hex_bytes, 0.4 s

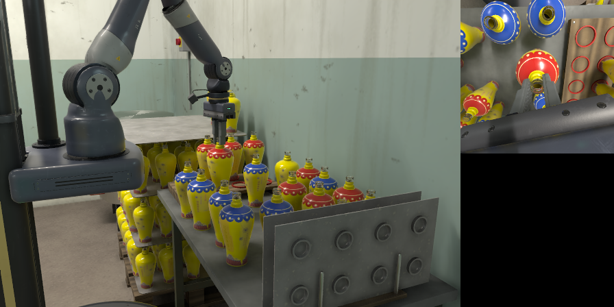R -36 254 1243, 0 100 0, -60 1 80, 20. Base. Camera 504, 0 23 97, 100 1 0

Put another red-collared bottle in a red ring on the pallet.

7A4CC66F17F57FB504FFF800800800
